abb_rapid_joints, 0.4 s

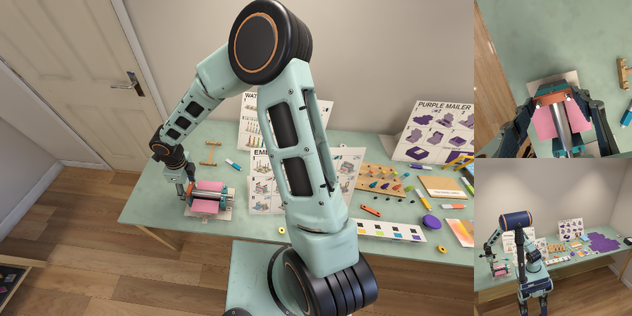R joints -23 43 39 111 -41 41 -2, 298 369 119, 0 -1 -100, 100 -1 0, 75. Torso joints 426. Base. Head 6 53. Camera -6 143 754, 60 6 -80, 11 -99 0
MoveAbsJ [-23.5,42.5,38.6,111.4,-40.6,40.7,-2.2], vmax, fine, tool0;
g_MoveTo 75.4;
Set_torso [426.2];
Set_base [0.0,0.0,0.0];
Set_head [6.1,53.1];

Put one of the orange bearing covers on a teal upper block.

MoveAbsJ [-23.4,42.3,38.6,111.7,-40.7,40.6,-2.2], vmax, fine, tool0;
g_MoveTo 85.6;
Set_base [0.0,0.1,0.0];
